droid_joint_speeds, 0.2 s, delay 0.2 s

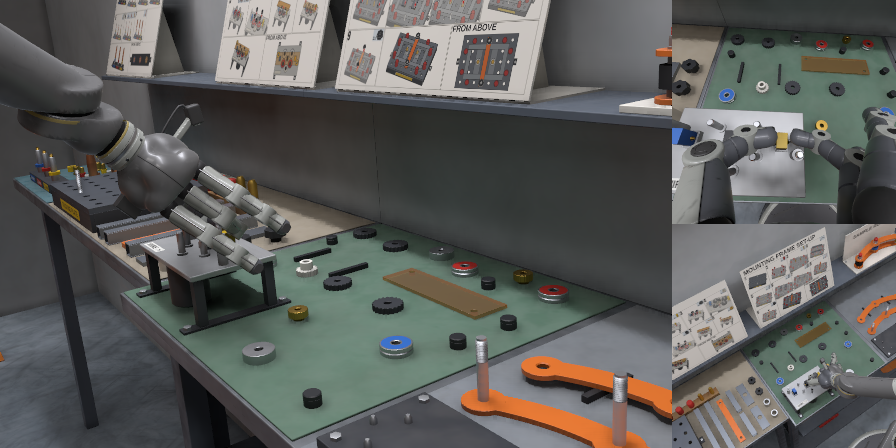R joints -25 -12 -16 135 -65 32 155, 546 -32 119, 65 -25 -72, -36 -93 0, 15, tips 0 -20 158, 30 107 170, 0 18 161, -30 107 170. Torso joints 593. Base. Camera -133 -751 388, 76 60 -27, 60 -80 -9

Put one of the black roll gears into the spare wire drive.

[-0.03, 0.22, -0.15, -0.38, 0.41, 0.35, -0.45, 0.91, 0.000, -0.002, -0.005, 0.000, 0.008, -0.004, 0.000, 0.000, 0.000, 0.000, 0.008, -0.004, 0.000, 0.000, 0.000, 0.00]
